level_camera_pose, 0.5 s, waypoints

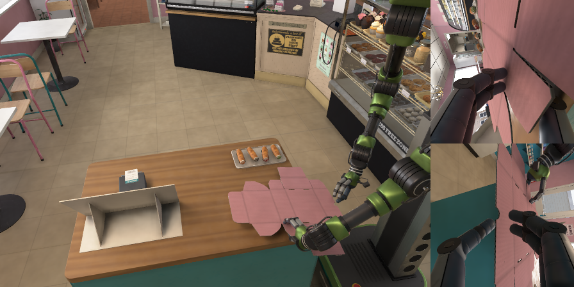R 511 1110 988, -67 29 -68, -34 -94 -6, 20, tips 0 -19 145, 12 18 146, -12 18 147. L 253 1079 830, -30 35 89, -6 92 -38, 0, tips 0 16 144, 12 -1 145, -12 -1 145. Base. Camera 1123, -3 62 79, 100 4 0
R628777497433529432466406494020t500500500i500500500m500500500 L563770457470535589494592462000t500500500i500500500m500500500 B500500500

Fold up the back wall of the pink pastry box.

R617765494440547435445417490020 Lt500494498i500505498m500503499
